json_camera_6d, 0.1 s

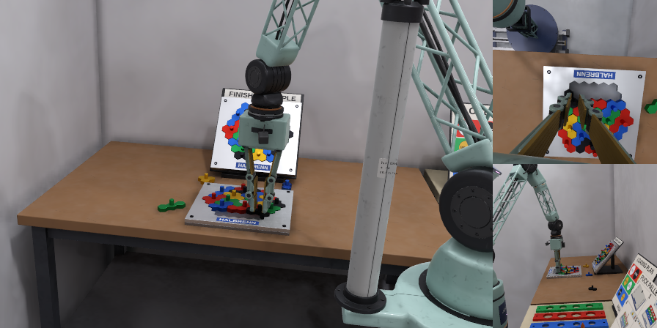R 35 102 1391, -5 94 33, -98 -12 18, 19. Base. Camera 609, 5 -94 -34
{"arm": {"position": [0.035, 0.102, 1.391], "rotation": [-0.209, 0.317, -0.925, -0.976, -0.119, 0.180], "gripper": 0.019}, "base": [0.000, 0.000, 0.000]}

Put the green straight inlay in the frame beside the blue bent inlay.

{"arm": {"position": [0.036, 0.092, 1.387], "rotation": [-0.210, 0.318, -0.925, -0.976, -0.118, 0.181], "gripper": 0.026}, "base": [0.000, 0.000, 0.000]}
